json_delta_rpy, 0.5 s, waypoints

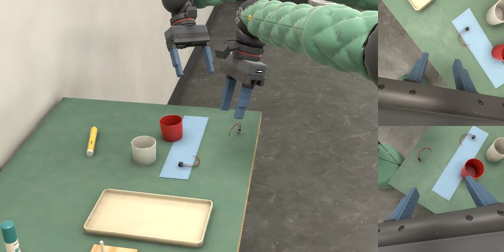R 816 8 143, -32 55 -77, 74 66 16, 87. L 687 242 161, 20 27 -94, 66 -75 -7, 46. Camera 553 1358 776, 18 -84 -51, -98 -19 -2

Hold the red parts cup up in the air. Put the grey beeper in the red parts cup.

{"right": {"position": {"x": 45.3, "y": 30.8, "z": -36.5}, "rotation": {"roll": 7.3, "pitch": 11.7, "yaw": -14.3}, "grip": 0.75}, "left": {"position": {"x": -0.5, "y": -112.0, "z": -37.6}, "rotation": {"roll": 2.8, "pitch": -6.0, "yaw": 13.4}, "grip": 0.29}}
